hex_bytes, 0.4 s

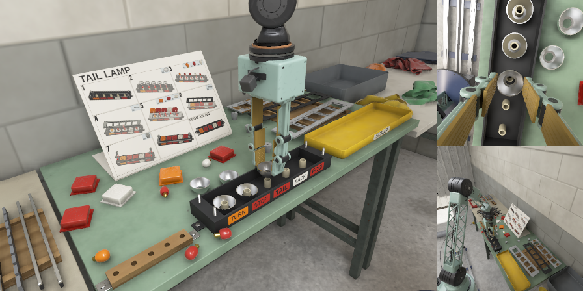R 99 364 612, 0 100 0, -61 0 79, 49. Base. Camera 444, -2 46 89, 100 5 0

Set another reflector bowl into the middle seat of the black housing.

7FE8008AA800800800BE5800800800
